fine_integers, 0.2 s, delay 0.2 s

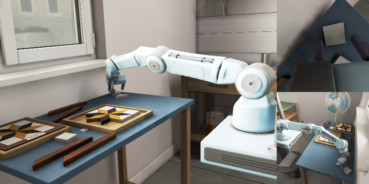R 871 -177 822, 49 -35 -80, -59 -81 -1, 66. Camera -136 1040 1146, 54 -81 -22, -83 -55 -4
87120,-17676,82232,26667,-8781,9003,6599

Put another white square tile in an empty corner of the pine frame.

86975,-17830,80628,26618,-8720,8945,5199
